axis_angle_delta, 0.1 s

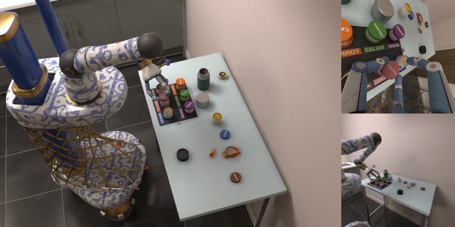R 389 84 823, 55 -52 -66, -37 -86 37, 47, tips 0 -32 147, 26 15 146, -28 17 147. Camera 634 -973 2139, -12 58 -80, 99 13 -6

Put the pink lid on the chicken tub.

position: 0.1 0.1 -0.3; rotation: 0.25 0.91 -0.34 0.2; gripper: 3.1; thumb: 0.0 0.2 -0.1; index: 0.0 0.0 0.0; middle: 0.3 -0.4 -0.1
